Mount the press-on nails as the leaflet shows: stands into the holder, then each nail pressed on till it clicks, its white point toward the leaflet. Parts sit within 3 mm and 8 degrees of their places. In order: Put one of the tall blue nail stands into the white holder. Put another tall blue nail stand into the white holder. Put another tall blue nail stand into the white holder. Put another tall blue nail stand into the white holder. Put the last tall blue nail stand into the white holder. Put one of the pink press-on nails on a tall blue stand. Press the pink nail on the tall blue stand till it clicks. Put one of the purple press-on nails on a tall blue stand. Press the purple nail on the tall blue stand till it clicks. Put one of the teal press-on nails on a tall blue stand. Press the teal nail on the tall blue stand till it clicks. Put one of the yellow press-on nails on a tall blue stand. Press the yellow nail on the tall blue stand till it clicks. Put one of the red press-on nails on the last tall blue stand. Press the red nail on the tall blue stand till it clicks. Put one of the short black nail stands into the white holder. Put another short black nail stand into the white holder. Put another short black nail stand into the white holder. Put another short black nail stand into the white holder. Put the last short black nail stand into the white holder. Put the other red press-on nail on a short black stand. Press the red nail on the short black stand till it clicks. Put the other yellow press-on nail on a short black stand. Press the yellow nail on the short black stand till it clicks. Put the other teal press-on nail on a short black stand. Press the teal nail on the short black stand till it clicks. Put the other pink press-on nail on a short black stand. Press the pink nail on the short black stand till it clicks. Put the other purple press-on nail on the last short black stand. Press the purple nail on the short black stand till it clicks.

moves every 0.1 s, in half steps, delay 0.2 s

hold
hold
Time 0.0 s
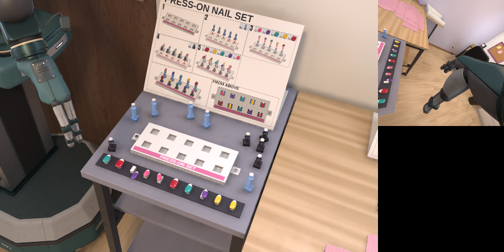C546 R441644394501600501552500415096t515488623i524605624m506606625e378561487

Ri501500500
Ri502500500m501500500
Rm502500500
Rm502500500
hold
Ri501500500
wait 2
R500496500
R500484500e500484500
R500470500e500468500
R500458500e500458500
R500448500e499458502
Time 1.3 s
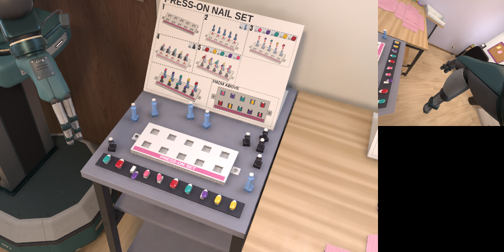C546 R441641394501600500552500415096t515488623i524605624m506606625e378560487

R500448500e497458503
R500456500e500460500
R500462500e500460500
R500462500e501460498
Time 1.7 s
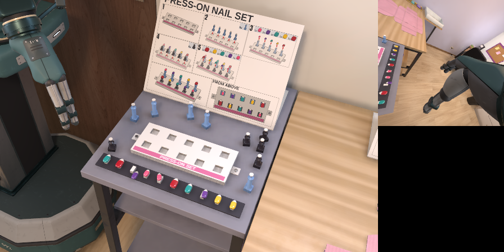C546 R441631395501600501552500415096t515488623i524605624m506606625e378551488

R500460500e500460500
R500460500e501460498
R500460500e501460498
R500464500e501460498
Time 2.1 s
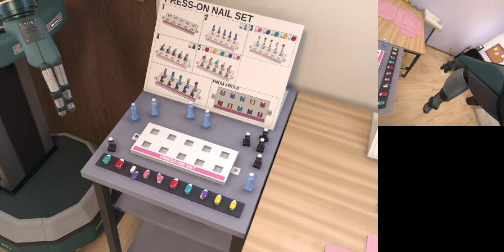C546 R441622395501600501552500415096t515488623i524605624m506606625e378542488

R500472500e503460497
R500486500e503474497
hold
hold
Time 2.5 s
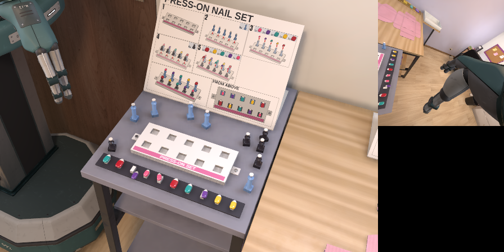C546 R441615395501600500552500415096t515488623i524605624m506606625e378533487

R500498500
hold
Rt500503501i500496501m500497500
R508504506500498500500t500511501i500485501m500488500
R517510514502494501500t500511501m500488500
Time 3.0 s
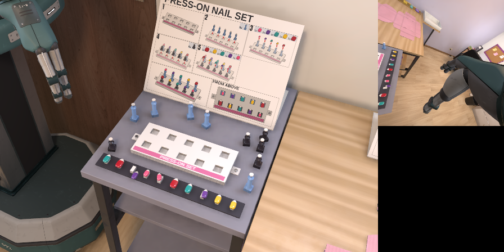C546 R441615395501600501552500415096t515488623i524605624m506606625e378532487

R531518528503490503500t500513500i500489500m500488500
R544526544505486504500t500511500i500489500m500488500
R556534558505482504500t500512500i500488500m500488500
R564538570506478505500t500513500i500489500m500488500
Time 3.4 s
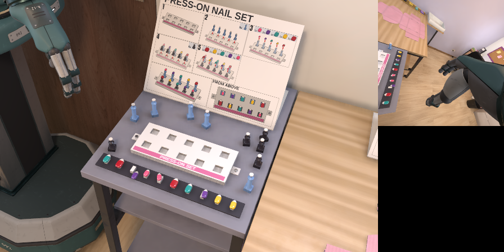C546 R446618399499600502557502418074t515502624i524589626m506592625e379532487

R565542579506478505500t500511500i500488500m500488500
R563542584506478505500t500510500i500488500m500488500
R559542589506476505500t500509500i500494500m500489500
R555542591506476505500t500509500i500495500m500495500
